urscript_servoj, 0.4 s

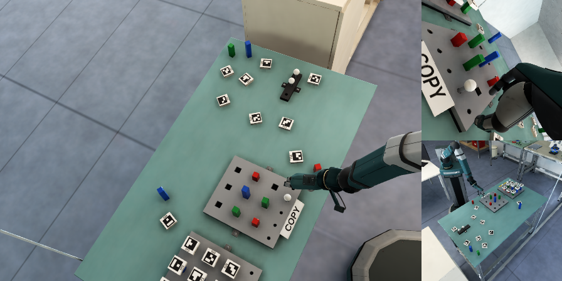R joints -43 47 115 -30 -18, 475 394 85, 29 2 -96, 53 83 17, 29, tips 15 16 124, 15 77 125, 7 43 74. Torso joints 755. Base. Camera 120 678 1322, 47 -7 -88, -40 -90 -15
servoj([-0.7522, 0.8186, 2.0003, -0.5266, -0.3092])
rq_move(177)
set_thumb([0.015, 0.016, 0.124])
set_index([0.015, 0.077, 0.125])
set_middle([0.007, 0.043, 0.074])
set_torso([0.755])
set_base([0.000, 0.000, 0.0000])

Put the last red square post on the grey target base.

servoj([-0.5794, 0.7905, 2.0289, -0.3878, 0.0866])
rq_move(176)
set_thumb([0.015, 0.015, 0.124])
set_index([0.015, 0.078, 0.125])
set_middle([0.006, 0.044, 0.073])
set_base([0.000, 0.000, 0.0001])
